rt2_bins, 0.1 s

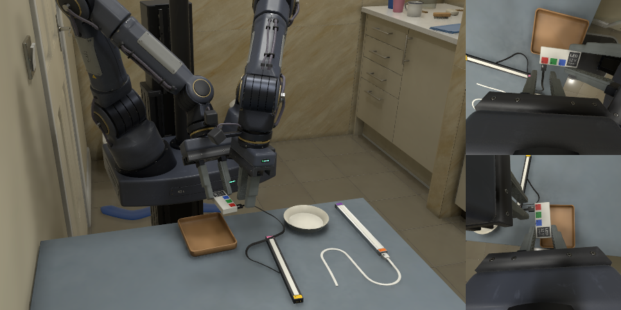R 428 -68 88, 60 1 -80, 2 -100 0, 31. L 482 -27 93, 2 -12 -99, -100 -3 -2, 26. Camera 1316 -406 623, -83 35 -43, 39 92 0

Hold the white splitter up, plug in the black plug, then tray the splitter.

0 128 116 120 128 128 125 255 128 133 137 128 128 128 195
